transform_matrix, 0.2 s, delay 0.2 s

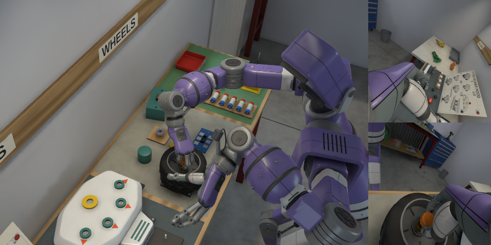R 481 77 975, 0 0 -100, -57 82 0, 26, tips 15 25 124, 24 66 126, 6 66 124, -11 43 55. L 456 440 1249, 86 14 -49, 31 -91 28, 96, tips 15 12 123, 21 -106 124, 4 -106 125, -13 -107 122. Base. Camera 369 1076 2149, 9 -71 -70, -98 -19 7
right matrix: -0.818 -0.575 -0.005 0.481 -0.575 0.818 0.003 0.077 0.002 0.005 -1.000 0.975; gripper: 0.026; thumb: 0.015 0.025 0.124; index: 0.024 0.066 0.126; middle: 0.006 0.066 0.124; ring: -0.011 0.043 0.055
left matrix: 0.412 0.307 0.858 0.456 0.389 -0.911 0.138 0.440 0.824 0.277 -0.495 1.249; gripper: 0.096; thumb: 0.015 0.012 0.123; index: 0.021 -0.106 0.124; middle: 0.004 -0.106 0.125; ring: -0.013 -0.107 0.122
base: 0.000 0.000 0.000

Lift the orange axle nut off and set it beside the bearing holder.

right matrix: -0.820 -0.572 -0.002 0.482 -0.572 0.820 0.000 0.077 0.002 0.001 -1.000 0.986; gripper: 0.011; thumb: 0.017 0.045 0.119; index: 0.022 0.055 0.123; middle: 0.006 0.058 0.121
left matrix: 0.412 0.306 0.858 0.456 0.389 -0.911 0.138 0.441 0.824 0.277 -0.495 1.249; gripper: 0.085; thumb: 0.015 0.002 0.124; index: 0.021 -0.096 0.125; middle: 0.004 -0.095 0.125; ring: -0.013 -0.096 0.122
